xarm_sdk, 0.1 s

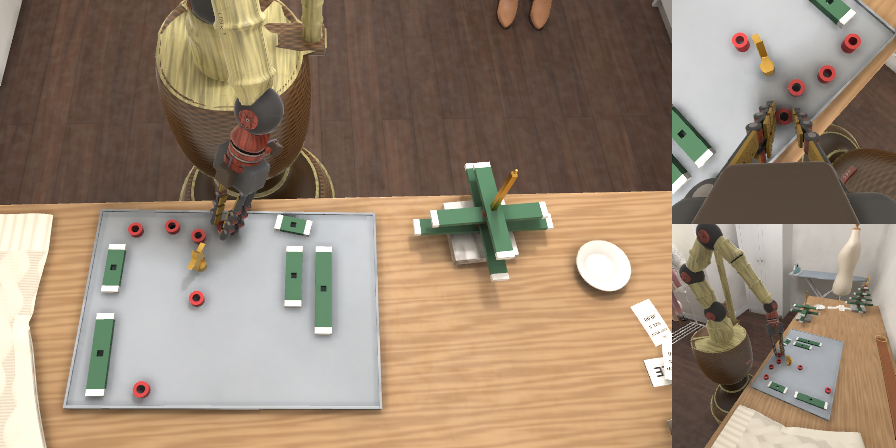R 452 8 37, 32 -32 -89, -70 -71 0, 27. Base. Camera 954 174 1080, -43 5 -90, 3 100 4
arm.set_servo_cartesian([451.8, 8.4, 37.0, 179.9, -26.5, -44.7])
arm.set_gripper_position(171)
base.move(0.0, 0.0, 0.0)

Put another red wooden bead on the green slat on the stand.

arm.set_servo_cartesian([451.8, 9.9, 47.4, 179.9, -26.5, -44.7])
arm.set_gripper_position(0)
